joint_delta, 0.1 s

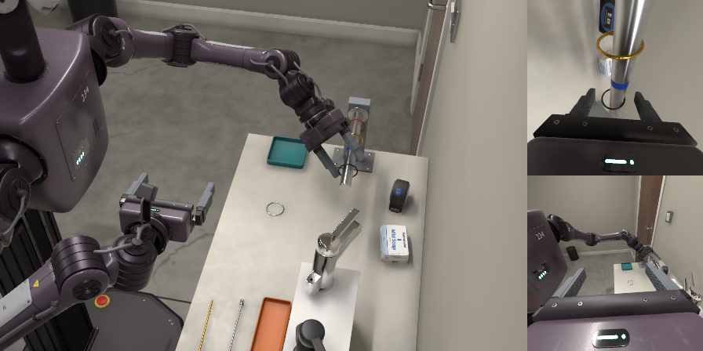R joints 9 72 17 127 -51 52 -107, 375 -142 439, 1 98 -21, 100 -1 2, 110. L joints 29 52 -25 93 -46 -9 -11, 644 240 169, 67 -49 -56, 64 0 77, 72. Torso joints 746. Camera 703 -902 1303, -15 68 -72, 98 21 -1

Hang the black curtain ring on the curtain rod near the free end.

R499499502501499500500500 L473531524553494498534508
